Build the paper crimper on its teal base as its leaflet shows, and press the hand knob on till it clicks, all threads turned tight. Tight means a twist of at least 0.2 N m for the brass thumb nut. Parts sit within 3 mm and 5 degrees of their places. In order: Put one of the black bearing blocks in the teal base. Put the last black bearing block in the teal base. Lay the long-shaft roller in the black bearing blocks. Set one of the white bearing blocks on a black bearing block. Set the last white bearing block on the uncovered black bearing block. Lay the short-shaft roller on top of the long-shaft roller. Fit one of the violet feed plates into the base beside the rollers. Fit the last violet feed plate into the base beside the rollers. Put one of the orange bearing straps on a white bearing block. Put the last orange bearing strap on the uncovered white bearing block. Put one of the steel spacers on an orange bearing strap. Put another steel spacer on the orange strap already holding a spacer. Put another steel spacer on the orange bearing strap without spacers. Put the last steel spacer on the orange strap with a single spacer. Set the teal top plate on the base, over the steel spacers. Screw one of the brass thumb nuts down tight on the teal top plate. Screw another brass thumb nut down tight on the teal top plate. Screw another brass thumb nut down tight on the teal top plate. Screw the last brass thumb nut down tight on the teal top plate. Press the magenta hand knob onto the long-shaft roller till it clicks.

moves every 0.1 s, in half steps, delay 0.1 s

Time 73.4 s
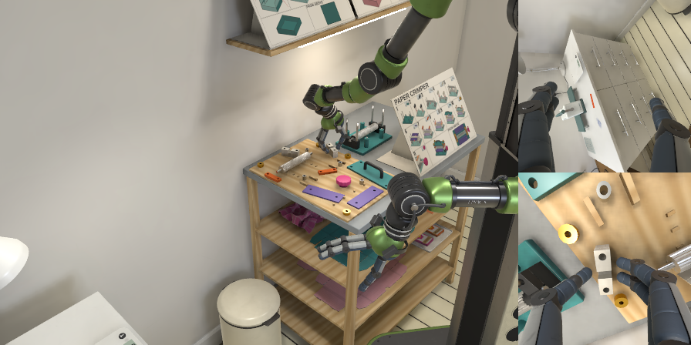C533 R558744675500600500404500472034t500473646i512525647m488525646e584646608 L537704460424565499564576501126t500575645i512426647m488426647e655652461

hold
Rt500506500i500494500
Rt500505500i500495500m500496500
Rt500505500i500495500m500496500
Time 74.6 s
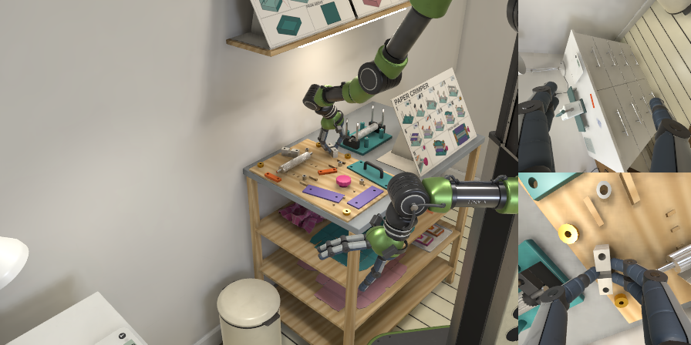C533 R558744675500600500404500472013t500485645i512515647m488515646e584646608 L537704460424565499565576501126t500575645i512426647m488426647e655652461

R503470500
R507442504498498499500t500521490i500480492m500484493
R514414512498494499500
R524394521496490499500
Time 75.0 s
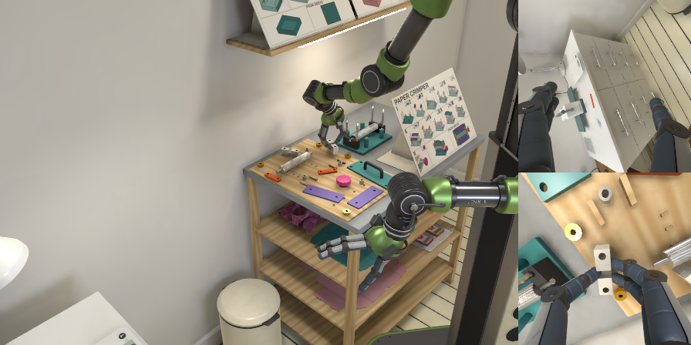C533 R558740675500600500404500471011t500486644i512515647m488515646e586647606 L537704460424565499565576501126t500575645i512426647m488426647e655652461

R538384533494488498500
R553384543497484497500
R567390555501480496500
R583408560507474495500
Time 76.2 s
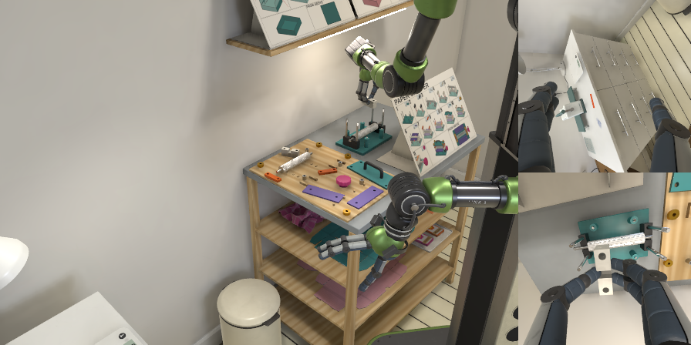C533 R600707707502600505423505437011t500486644i512515647m488515646e602650607 L537704460424564499564576501126t500575645i512426647m488426647e655652461

R563522541492490503500
R537524521t500520491i500480491
hold
hold
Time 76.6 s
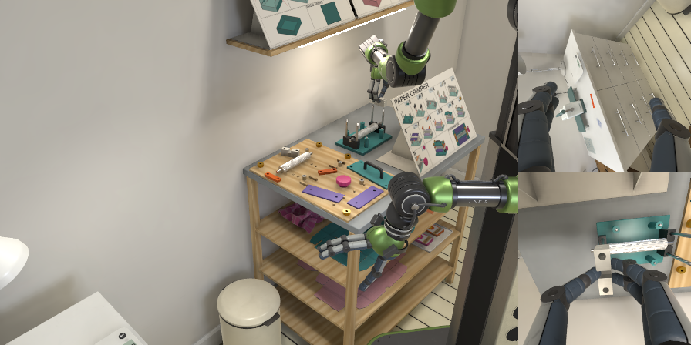C533 R610711714500600500427500432011t500486644i512515647m488515646e606646616 L538704460424564499564576501126t500575645i512426647m488426647e655652461

R501500498500500500500
hold
hold
hold
R498502499502500494500
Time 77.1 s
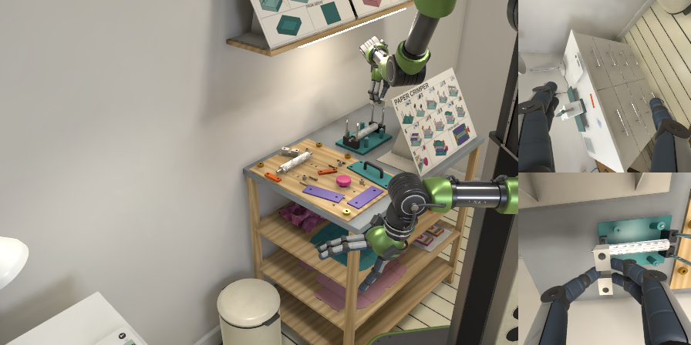C533 R610712714500600500427500432011t500486645i512515646m488515646e606645617 L537704460424564499564576501126t500575645i512426647m488426647e655652461

R497504497505500491500
R495508496
R498508496502500494500
R500508497
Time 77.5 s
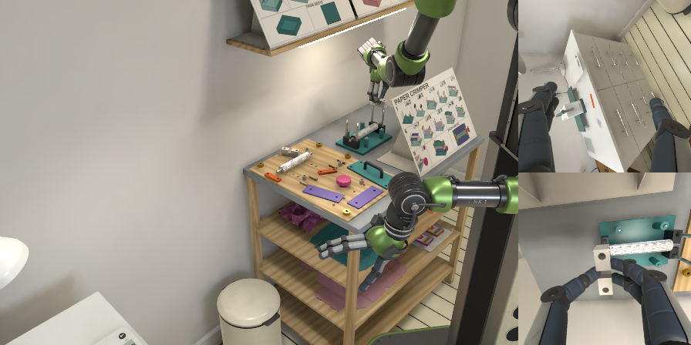C533 R610713714504600502427504432011t500486645i512515646m488515646e605646616 L537704460424564499564576501126t500575645i512426647m488426647e655652461

R501508498
R501508498
R501508498
hold
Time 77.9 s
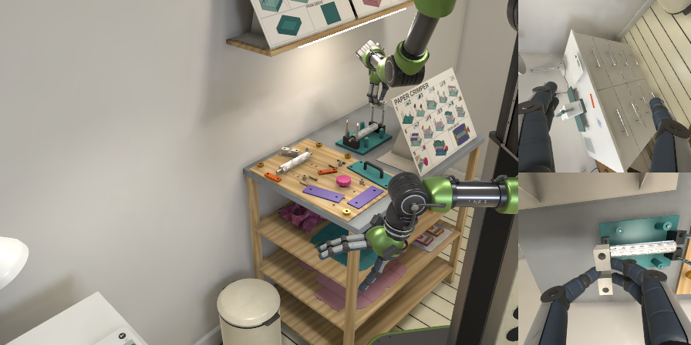C533 R610714714505600502427505432011t500486645i512515646m488515646e605646616 L537704460424564499564576501126t500575645i512426647m488426647e655652461

hold
hold
R503518497
R503540497499498502500
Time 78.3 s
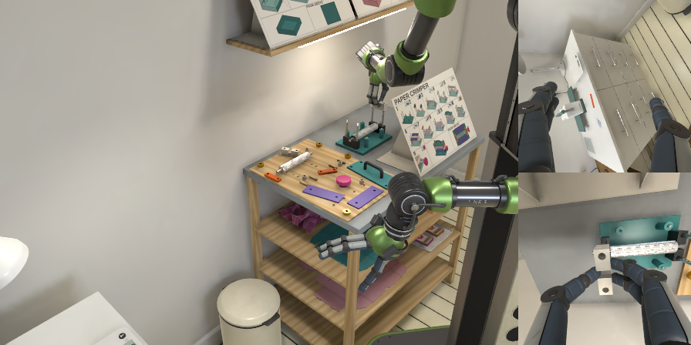C533 R610715714505600502427505432011t500486645i512515646m488515646e605645617 L537704460424564499564576501126t500575645i512426647m488426647e655652461

R503558497
R501566498
R501566498
R501562496
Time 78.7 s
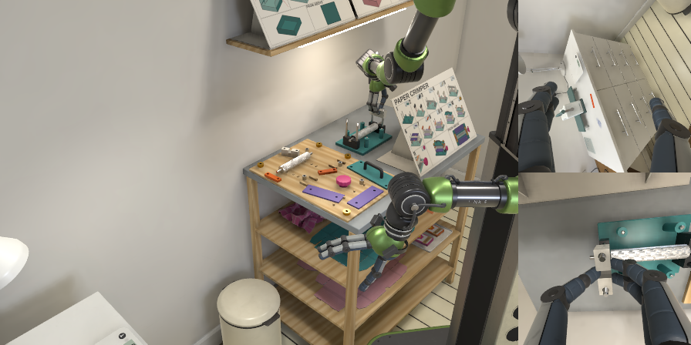C533 R610723714505600501427504432011t500486645i512515646m488515646e605644619 L537704460424564499564576501126t500575645i512426647m488426647e655652461

R501546498
R500532497
R501516498
hold
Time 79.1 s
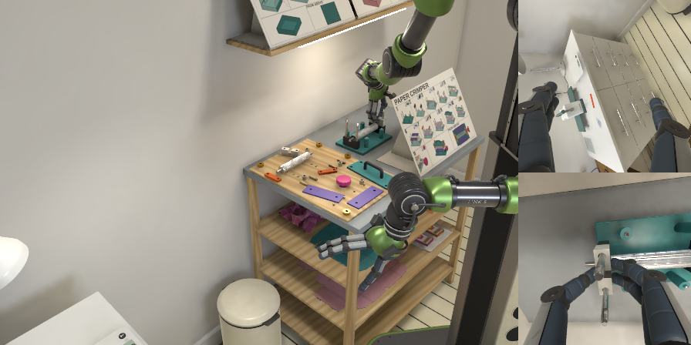C533 R610733714504600501427504432011t500486645i512515646m488515646e604641623 L537704460424564499564576501126t500575645i512426647m488426647e655652461

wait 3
R503504497t500510496i500490496m500491497
Rt500499500i500499500m500499500
Rt500498500i500501500m500501500
R503500497t500498500i500502500m500503500
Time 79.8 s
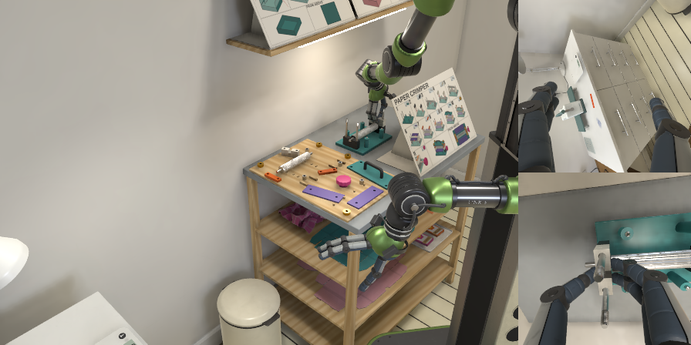C533 R610733714504600501427504432014t500484645i512516647m488516646e604641624 L537704460424564499564576501126t500575645i512426647m488426647e655652461

R501482498t500497500i500504500m500504500
R501456498t500492500i500509500m500508500
R498422496t500490501m500508501
R491402492502500501500t500493501m500505501
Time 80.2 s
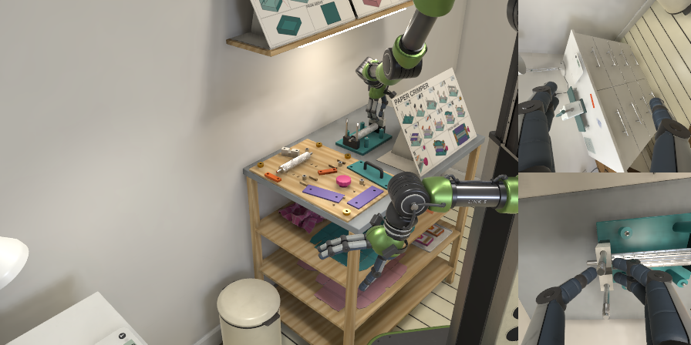C533 R610731714505600501427504432022t500481645i512520647m488520646e604642622 L537704460424564499564576501126t500575645i512426647m488426647e655652461

R456414481503496505500i500502500
R418440469505492507500
R389472460505488510500 L501500498
R376492457505486510500
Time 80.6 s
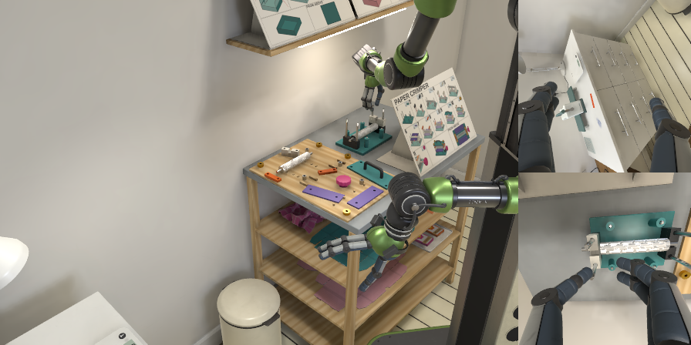C533 R602717711502600504429504430034t500474646i512525647m488525647e604647614 L538704460424564499564576501126t500575645i512426647m488426647e655652461

R375506456506486511500
R373512454508486512500
R376516451507486514500
R377518447507486514500
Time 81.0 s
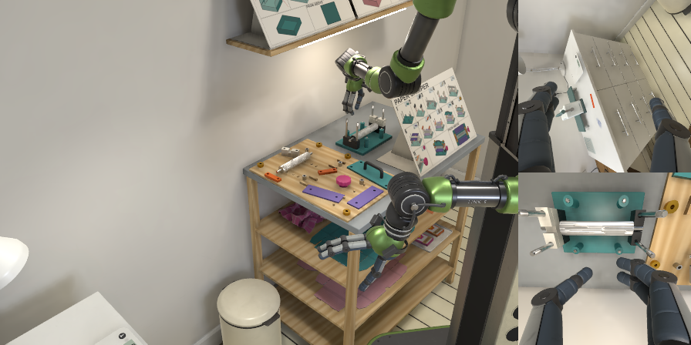C533 R580718704496600508435503424034t500474646i512525647m488525647e599650607 L537704460424565499565576501126t500575645i512426647m488426647e655652461

R378520445507486516500
R379522444507484516500
R381522442507484516500
R382522441508484515500
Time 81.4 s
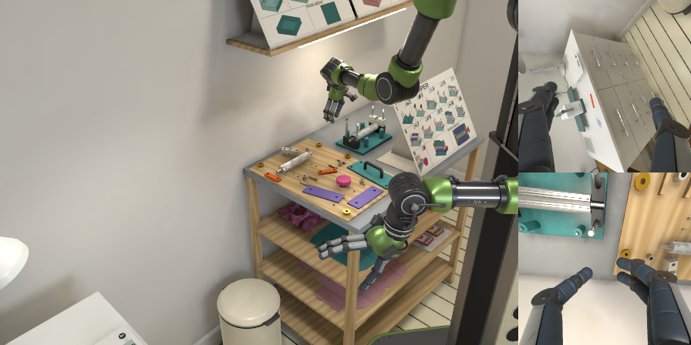C533 R559721696487599511441501419034t500474646i512525647m488525647e596652600 L537704460424565499565576501126t500575645i512426647m488426647e655652461

R383524436508486515500
R383526436508486515500
R386528436507486514500
R388532438507486514500
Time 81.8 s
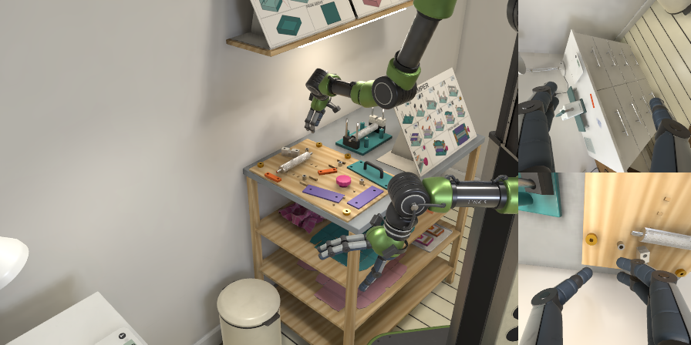C533 R541725687479597514447500415034t500474646i512525647m488525647e593653596 L537704460424565499565576501126t500575645i512426647m488426647e655652461

R398536441505488512500
R410542449505488510500
R435544462503492508500
R461542475
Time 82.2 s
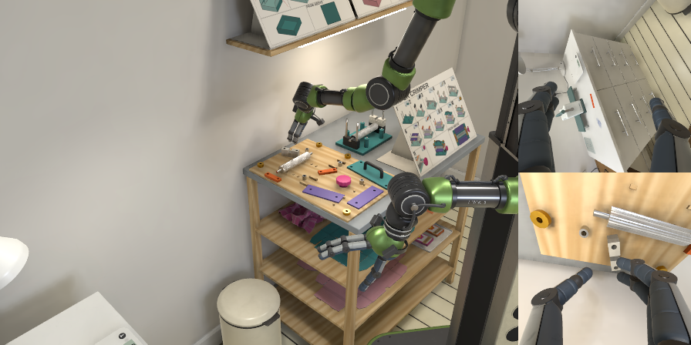C533 R523731677472595515454500411034t500474646i512525647m488525647e588652594 L537704460424565499565576501126t500575645i512426647m488426647e655652461

R482526487
R495512493
hold
hold
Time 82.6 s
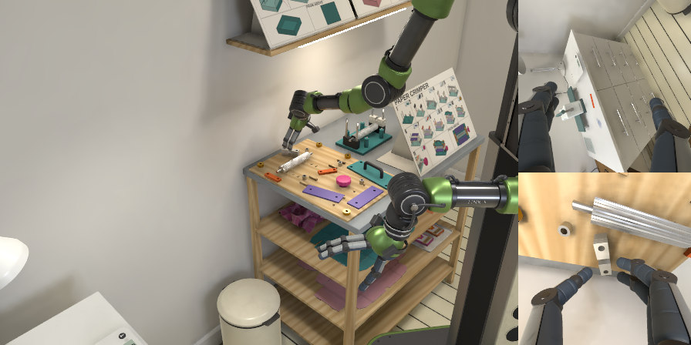C533 R518737674469594515455500411034t500474646i512525647m488525647e585651595 L537704460424565499565576501126t500575645i512426647m488426647e655652461

hold
R502510501500494500500
R502522501500490500500
R502534501
R503536500
